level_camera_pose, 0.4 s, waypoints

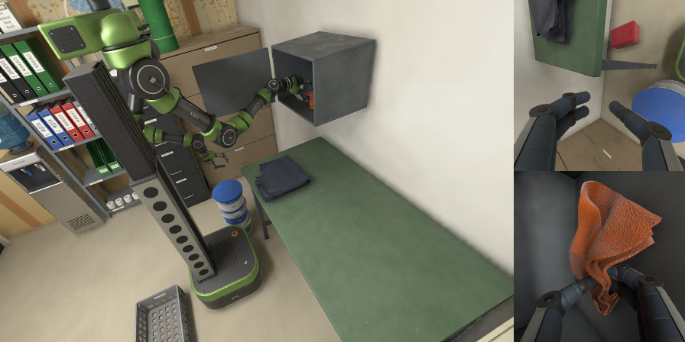R 195 512 1195, 72 66 22, -55 73 -40, 4, tips 0 -8 142, 12 13 145, -12 12 145. L -371 869 1195, 65 72 25, -67 70 -26, 27, tips 0 22 146, 12 -21 147, -12 -21 146. Base. Camera 935, -12 63 77, 98 18 0
R549628549572566522445573460004t500500500i500500500m500500500 L407717549565572525433570474027t500500500i500500500m500500500 B500500500

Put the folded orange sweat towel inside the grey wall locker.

R543631552565572524435569469000t500519489i500484493m500484493 L407717549565572525433570474026
